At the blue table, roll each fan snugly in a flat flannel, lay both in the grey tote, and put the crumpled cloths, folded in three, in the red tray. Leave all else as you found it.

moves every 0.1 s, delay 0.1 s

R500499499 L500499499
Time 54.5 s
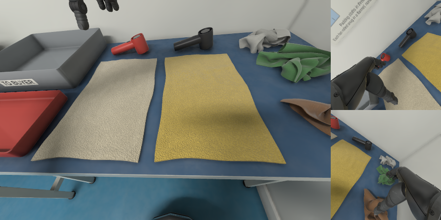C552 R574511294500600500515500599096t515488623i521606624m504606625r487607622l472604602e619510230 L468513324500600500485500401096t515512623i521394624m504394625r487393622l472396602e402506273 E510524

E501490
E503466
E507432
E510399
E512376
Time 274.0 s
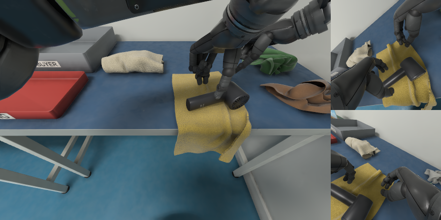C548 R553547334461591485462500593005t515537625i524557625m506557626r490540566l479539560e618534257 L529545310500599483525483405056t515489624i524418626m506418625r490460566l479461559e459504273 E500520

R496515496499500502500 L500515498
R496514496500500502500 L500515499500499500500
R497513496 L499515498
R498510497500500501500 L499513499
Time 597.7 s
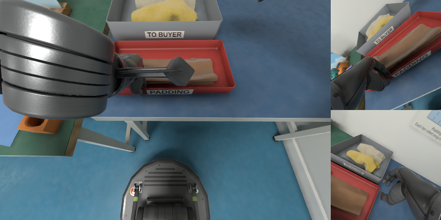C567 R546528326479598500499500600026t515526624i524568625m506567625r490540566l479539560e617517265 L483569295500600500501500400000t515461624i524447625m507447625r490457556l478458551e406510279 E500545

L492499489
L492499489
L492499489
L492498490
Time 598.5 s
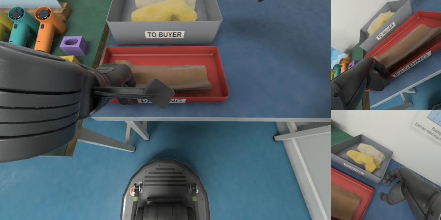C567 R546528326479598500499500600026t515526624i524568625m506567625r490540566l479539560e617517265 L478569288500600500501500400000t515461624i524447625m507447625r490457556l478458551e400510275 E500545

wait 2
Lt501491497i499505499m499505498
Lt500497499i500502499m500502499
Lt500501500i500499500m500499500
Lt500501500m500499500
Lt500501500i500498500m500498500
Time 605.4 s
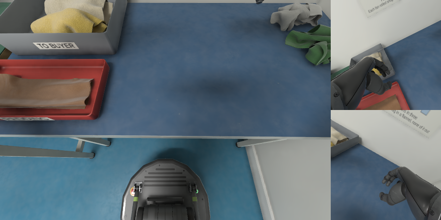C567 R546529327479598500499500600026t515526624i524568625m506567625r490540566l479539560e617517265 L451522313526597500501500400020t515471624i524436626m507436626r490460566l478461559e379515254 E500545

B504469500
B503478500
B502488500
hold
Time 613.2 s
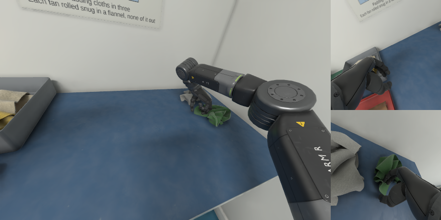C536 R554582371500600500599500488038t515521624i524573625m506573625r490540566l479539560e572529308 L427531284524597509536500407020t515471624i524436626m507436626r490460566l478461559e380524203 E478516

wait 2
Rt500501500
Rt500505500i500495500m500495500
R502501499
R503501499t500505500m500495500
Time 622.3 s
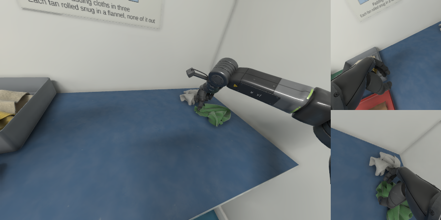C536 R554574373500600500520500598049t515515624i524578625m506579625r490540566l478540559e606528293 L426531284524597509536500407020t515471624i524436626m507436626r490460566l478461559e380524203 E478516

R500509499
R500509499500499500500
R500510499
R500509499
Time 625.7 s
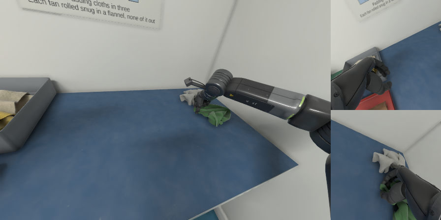C536 R554583373500600501519499598018t515531625i524561625m506567625r490540566l478540559e607532293 L426531284524597509536500407020t515471624i524436626m507436626r490460566l478461559e380524203 E478516

Rt500505500i500495500
Rt500505500i500495500
Rt500505500i500494500
Rt500505500i500494500
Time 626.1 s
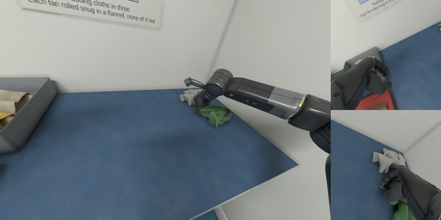C536 R554582373500600500519499598010t515537625i524557626m506567626r490540566l478540559e607532293 L426531284524597509536500407020t515471624i524436626m507436626r490460566l478461559e380524203 E478516

Rt500505500i499493499
Rt500506500i499496499
Rt500508499i499497499
Rt500508499
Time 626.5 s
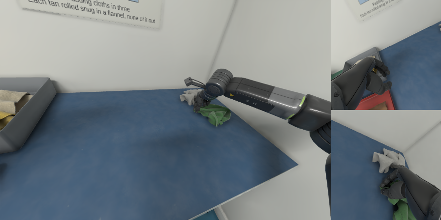C536 R554582373500600500519500598006t515539626i525554627m506566625r490540566l478540559e607532293 L426531284524597509536500407020t515471624i524436626m507436626r490460566l478461559e380524203 E478516

Rt501507497i499494498m500498499
Rt503520491i496486495m500491496r500501498l501500498
Rt505535483i494478491m499482493r500500497
Rt506540478i492476489m499481492l501500497
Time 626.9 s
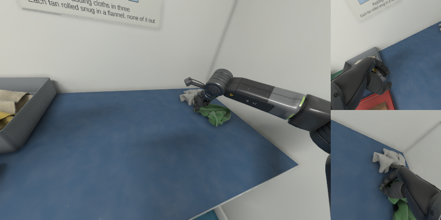C536 R554582373500600500519500598000t514544624i524553626m506562623r490540565l479540558e607532293 L426531284524597509536500407020t515471624i524436626m507436626r490460566l478461559e380524203 E478516

Rm499485494r500500497
Rr500500497l500500498
Rr500500497l500500498
Rr500500497l500500498
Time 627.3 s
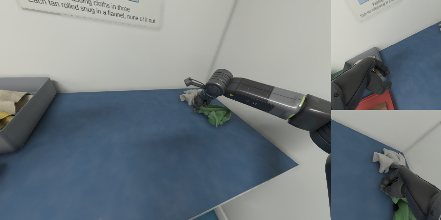C536 R554583373500600500519500598000t512547624i526551626m506560624r491540562l479540556e607532293 L426531284524597509536500407020t515471624i524436626m507436626r490460566l478461559e380524203 E478516

Rr500500497l500501498
R501500499l500501498
Rr499501498l500501498
Rl500501498
Rr500501498
Rr500501499
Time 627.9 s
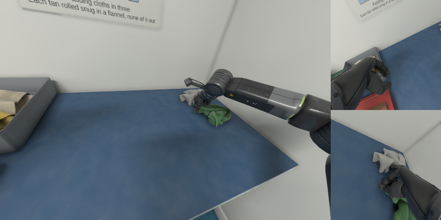C536 R554583373500600500519500598000t512547624i526551626m506560624r490541557l478541552e607532293 L426531284524597509536500407020t515471624i524436626m507436626r490460566l478461559e380524203 E478516

hold
Rr500502499
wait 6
R500498499
R500494499
R499489498
R498485497
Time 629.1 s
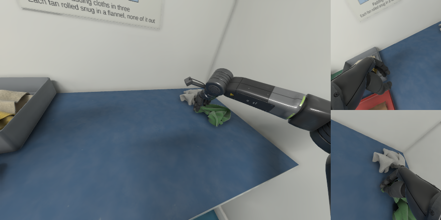C536 R554582372500600500519500598000t512547624i526550626m506560624r490543556l478541551e607531293 L426531284524597509536500407020t515471624i524436626m507436626r490460566l478461559e380524203 E478516

R497483495
R496482495
R496480494
R495479494500500501500
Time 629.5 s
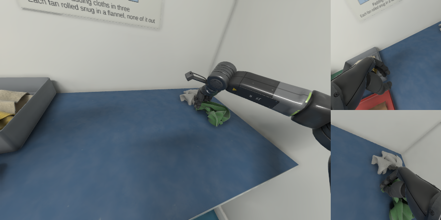C536 R552576371500600500519500598000t512547624i526550626m506560624r490543556l478541551e607530293 L426531284524597509536500407020t515471624i524436626m507436626r490460566l478461559e380524203 E478516

R494478492
R492476491500499501500
R490475489500498501500
R488474487500498502500
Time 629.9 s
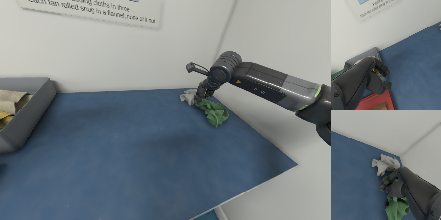C536 R550568368499600500518500598000t512547624i526550626m506560624r490543556l478541551e607527292 L426531284524597509536500407020t515471624i524436626m507436626r490460566l478461559e380524203 E478516

R486472486500497503500
R484471485500497504500
R482469483501496504500e496486496
R480469481501496505500e496488497
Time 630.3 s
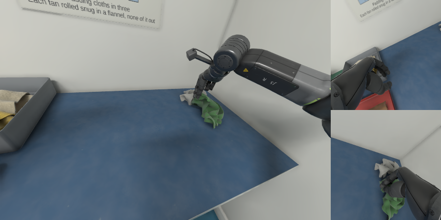C536 R544557363495600500514500599000t512547624i526550626m506560624r490543556l478541551e606524291 L426531284524597509536500407020t515471624i524436626m507436626r490460566l478461559e380524203 E478516

R479466479501496505500e495493500
R479467479500496505500e494496502
R482472482500496504500
R485478487500497504500
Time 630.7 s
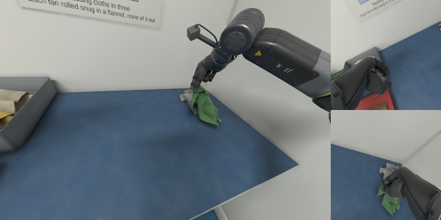C536 R536545356489599501509500600000t512547624i526550626m506560624r490543556l478541551e605520290 L426531284524597509536500407020t515471624i524436626m507436626r490460566l478461559e380524203 E478516

R491486492
R497494496500499501500
hold
hold
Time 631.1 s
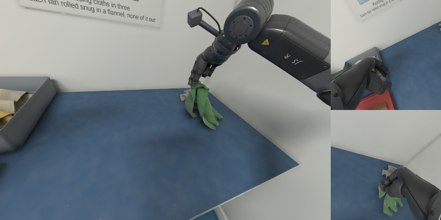C536 R533540353486599501506500600000t512547624i526550626m506560624r490543556l478541551e604518290 L427530284524597509536500407020t515471624i524436626m507436626r490460566l478461559e380524203 E478516

hold
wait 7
R495494495500499501500 L500501499501500498500t500501500i500499500m500499500
R490489491500498502500e495500504 L500503499502500496500t500506500i500494500m500494500
R482483486501497503500e492500506 L499506498503500492500
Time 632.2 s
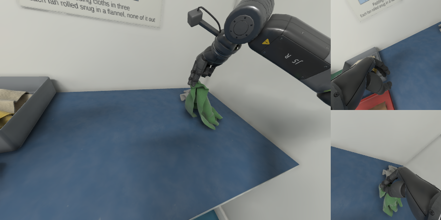C536 R532539352485599501506500600000t512547624i526550626m506560624r490543556l478541551e603518290 L426531284526596510536500407021t515471624i524435626m507435626r490460566l478461559e379524203 E478516

R478481482500496503500 L499507498504500490500
R475479480500496503500 L498509499504500489500
R475478480500496504500 L499510500505500488500
R474479480500496504500 L500510500505500488500
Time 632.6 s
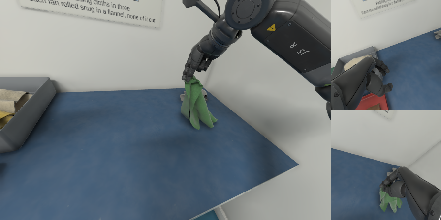C536 R523533346481598500501500600000t512547624i526550626m506560624r490543556l478541551e600517291 L426534284538592514536500407032t515477624i524430626m507430626r490460566l478461559e377529199 E478516

R475481480500495504500 L499511500505500487500
R475482480500495504500 L499511500505500487500
R476483480500495504500 L499512500505499487500
R475483479500495503500 L500512500505499487500
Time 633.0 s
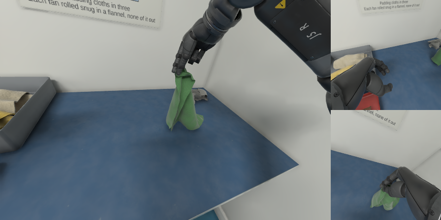C536 R513526339476597499495500600000t512547623i526550626m506560624r490543556l478541551e596513292 L427538285553583520536500407032t515477624i524430626m507430626r490460566l478461559e375536193 E478516

R476484480500496503500e483495506 L500513501506500486500
R476486480500496503500 L500514501506500486500
R475488480499496503500 L500514501506500486500
R475488480499495503500 L501515501505500485500
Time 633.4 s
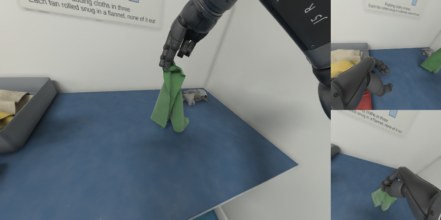C536 R504520331473596497489500599000t512547623i526550626m506560624r490543556l478541551e590511294 L427544286566570526536500407032t515477624i524430626m507430626r490460566l478461559e374543185 E478516

R475488480499495503500 L501515502506500485500
R476488480500495503500 L501516502506500485500
R476489480500496503500 L501516503506500485500
R476490479500496503500 L501517503506500484500
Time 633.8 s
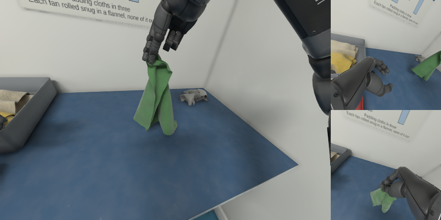C536 R493516324470595495483500599000t512547623i526550626m506560624r490543556l478541551e584508294 L428549287579553531536500407032t515477624i524430626m507430626r490460566l478461559e374549179 E478516

R477492480499496503500 L502517503506500484500
R481493483499496502500 L502515503505500486500
R486495488500497502500 L502511502504500490500
R493497493i492480490 L501505501503500494500
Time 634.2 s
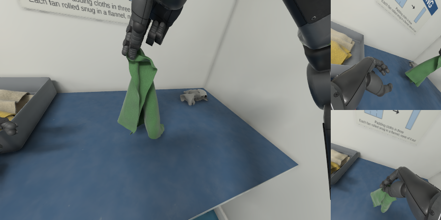C536 R485513317467594492478500598000t512547623i526550626m506560624r490543556l478541551e578505294 L428555288588534534536500407032t515477624i524430626m507430626r490460566l478461559e375552174 E478516

R499498497
hold
hold
hold
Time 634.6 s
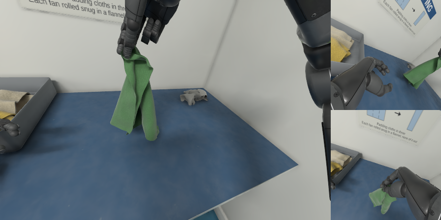C536 R483513315466594492477500597000t511547623i525550626m506560624r490543556l478541551e576504294 L428556289589530534536500407032t515477624i524430626m507430626r490460566l478461559e375553174 E478516

hold
hold
R502500500 L502498500
R503500500
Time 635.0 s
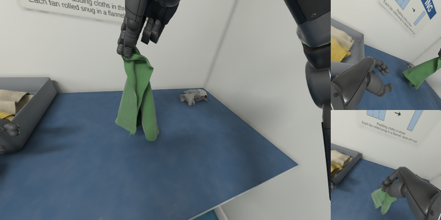C536 R483513315466594492477500597000t511547623i525550626m506560624r490543556l478541551e576504294 L428556289589531534536500407032t515477624i524430626m507430626r490460566l478461559e375553174 E478516

hold
hold
hold
hold
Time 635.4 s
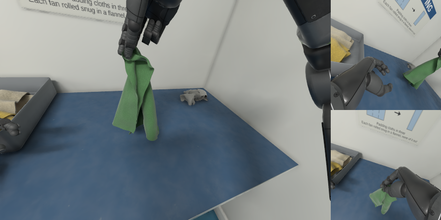C536 R484513316466594492477500597000t511547623i525550626m506560624r490543556l478541551e577505294 L428556289589531534536500407032t515477624i524430626m507430626r490460566l478461559e375553174 E478516

R501497499 L502498499
R502491497e497497500 L502492498e500496500
R503482496501500500500e496492501 L502483497501500501500e501489499
R503473495e495486500 L502473497e502482499
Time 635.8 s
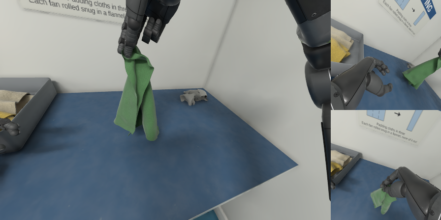C535 R484512316466594492477500597000t511547623i525550626m506560624r490543556l478541551e576505294 L428555289589530534536500407032t515477624i524430626m507430626r490460566l478461559e375553174 E478516

R503467495e494481499 L502467497e502480500
R502469497e494480497 L502469498e503480502
R501473500500500500500e495480496 L501472500e503481502
R500478502e497481496 L501477501e503482502
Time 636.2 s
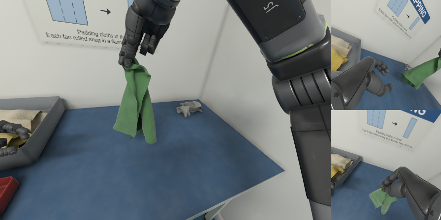C531 R480515323466594493476499597000t511547623i525550626m506560624r490543556l478541551e570513304 L425558296588531535537501407032t515477624i524430626m507430626r490460566l478461559e373560181 E478516

R500477502e498481496 L501476501e503484502
R501478501e498480495 L501478501e504485501
R501478501e498481496 L501479500e504487502
R501484502e498484497 L500483501e505491503
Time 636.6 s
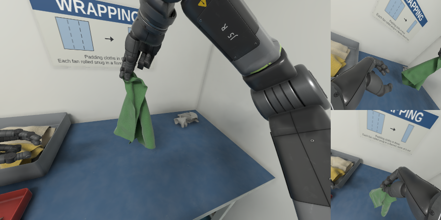C528 R476520331467594493475499597000t511547623i525550626m506560624r490543556l478541551e566518310 L421563304588531536537501407032t515477624i524430626m507430626r490460566l478461559e372567189 E478516

R500490503499500500500e498489499 L500489502499499500500e505497503
R500498503e498497501 L500497502e504504503
hold
L501500500
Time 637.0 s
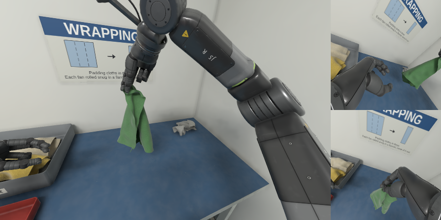C525 R473526338467594492475500597000t511547623i525550626m506560624r490543556l478541551e563522315 L418569310588531537538500408032t515477624i524430626m507430626r490460566l478461559e372574195 E478516

hold
hold
hold
E501500
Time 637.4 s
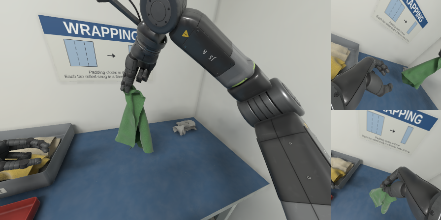C526 R473526338467594492475500597000t511547623i525550626m506560624r490543556l478541551e563523315 L419568310588531537538500408032t515477624i524430626m507430626r490460566l478461559e372574195 E478516

E516500
E542500
E566500
E574500
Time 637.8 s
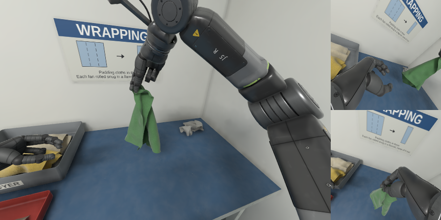C526 R483525340466594495484500599000t511547623i525550626m506560624r490543556l478541551e571522309 L426568317591531529530500405032t515477624i524430626m507430626r490460566l478461559e370574206 E483516

E558500
hold
hold
hold
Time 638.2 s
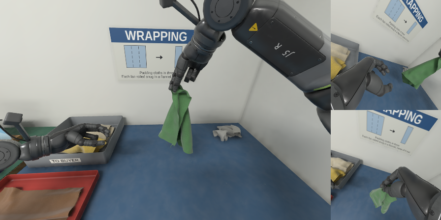C526 R509525341466594502507500600000t511547623i525550626m506560624r490543556l478541551e587522291 L448568331595531507508500400032t515477624i524430626m507430626r490460566l478461559e368574237 E496516

hold
hold
hold
hold
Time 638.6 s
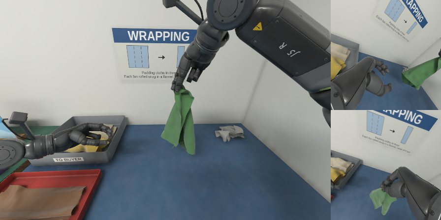C526 R510525341466594503507500600000t511547623i525550626m506560624r490543556l478541551e588522290 L449568332595531507507500400032t515477624i524430626m507430626r490460566l478461559e368574238 E497516

hold
hold
hold
hold
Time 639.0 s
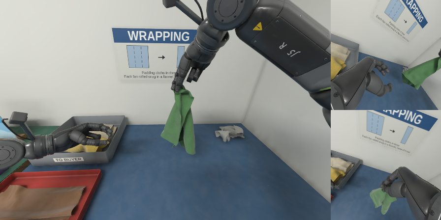C527 R510525341466594503507500600000t511547623i525550626m506560624r490543556l478541551e588522290 L449568332595531507507500400032t515477624i524430626m507430626r490460566l478461559e368574238 E497516

hold
hold
hold
hold
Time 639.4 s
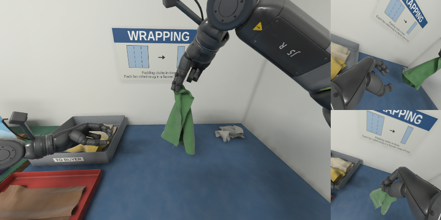C527 R510525341466594503507500600000t511547623i525550626m506560624r490543556l478541551e588522290 L449568332595531507507500400032t515477624i524430626m507430626r490460566l478461559e368574238 E497516

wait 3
R502499499500500504500
R502499499500500508500
R503499499501500513500
R502499498502500517500
R502499498502500519500
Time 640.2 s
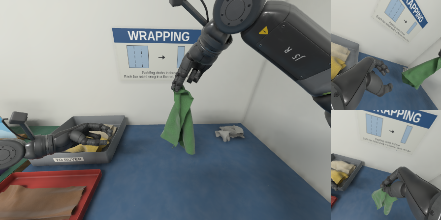C526 R510525341458591503507500600000t511547623i524550626m506560624r490543556l478541551e591525290 L449568332595531507507500400032t515477624i524430626m507430626r490460566l478461559e368574238 E497516

R502500498501500520500
R502500499501500520500
R501500499501500520500
R501500499502500519500
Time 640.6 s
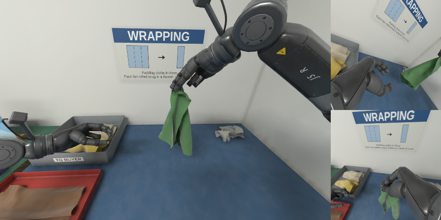C526 R509525341436577505508500600000t511547623i524550626m506560624r490543556l478541551e599534290 L449568332595531507507500400032t515477624i524430626m507430626r490460566l478461559e368574238 E497516

R501500499502500519500
R501500499502500519500
R501500499501500520500
R501501498501500520500
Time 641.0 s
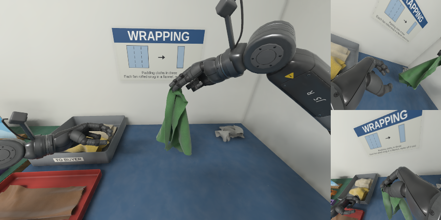C526 R509525341419558506508500600000t511547623i524550626m506560624r490543556l478541551e606543288 L449568332595531507507500400032t515477624i524430626m507430626r490460566l478461559e368574238 E497516

R501501499501500519500
R501501499502500516500
R500500499501500512500
R500499498501500507500
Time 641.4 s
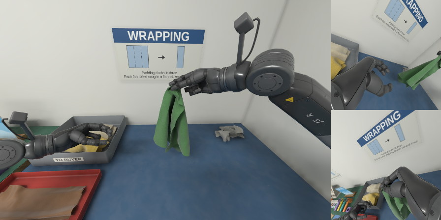C526 R508524341407537507508500600000t511547623i524550626m506560624r490543556l478541551e611552286 L449568332595531507507500400032t515477624i524430626m507430626r490460566l478461559e368574238 E497516

hold
hold
hold
hold
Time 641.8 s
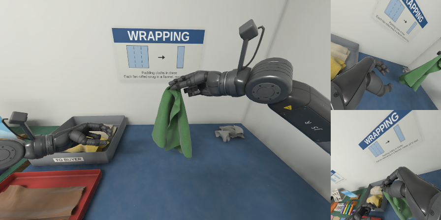C526 R508524341405531508508500600000t511547623i524550626m506560624r490543556l478541551e612554285 L449568332595531507507500400032t515477624i524430626m507430626r490460566l478461559e368574238 E497516

hold
hold
hold
R501499499
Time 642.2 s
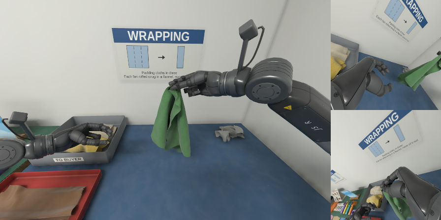C526 R508524341405531507508500600000t511547623i524550626m506560624r490543556l478541551e612554285 L449568332595531507507500400032t515477624i524430626m507430626r490460566l478461559e368574238 E497516

hold
hold
hold
hold
